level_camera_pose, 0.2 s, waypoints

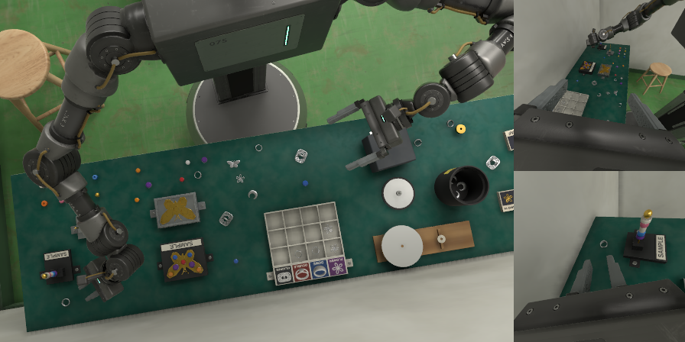R -485 1276 -210, -69 57 -45, -55 0 83, 28. L 195 989 171, -82 44 -37, -30 22 93, 110. Base. Camera 1354, 0 99 11, 100 0 0
R379819198431557455445500583028 L549747293418544463470522593110 B500500500

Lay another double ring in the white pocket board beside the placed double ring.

R372822196429556457448500585028 B500500501
